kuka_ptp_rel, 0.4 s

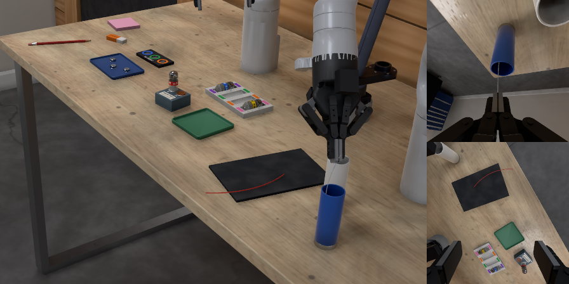R joints 53 23 11 73 -11 81 25, 376 53 334, -5 12 -99, 92 -39 -9, 85. L joints 25 10 -8 139 51 51 30, 328 373 182, 24 54 -81, -96 25 -12, 0. Camera 963 1149 731, -41 -77 -49, -89 45 4

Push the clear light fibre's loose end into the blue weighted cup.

L: PTP_REL {A1 -0.16, A2 -0.18, A3 0.06, A4 -0.03, A5 -0.03, A6 0.04, A7 0.31}
L: GRIP(43.5)
